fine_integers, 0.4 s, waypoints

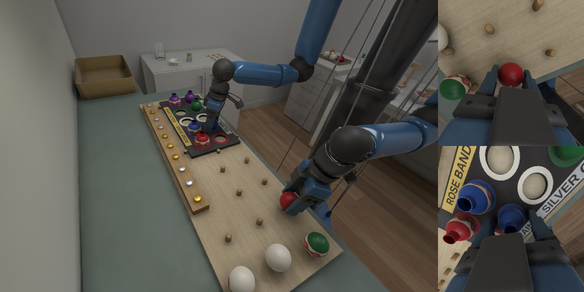R 391 -360 44, 7 -12 -99, -85 -52 0, 75. L 462 54 51, 16 -18 -97, -75 -66 0, 53. Base. Camera 836 130 511, -53 -53 -66, -74 67 7
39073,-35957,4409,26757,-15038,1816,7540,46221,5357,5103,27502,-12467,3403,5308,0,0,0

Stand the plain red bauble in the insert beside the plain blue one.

40102,-34136,13331,29949,-18117,1224,7540,46621,2957,14821,23623,-10746,4461,4644,1,19,2
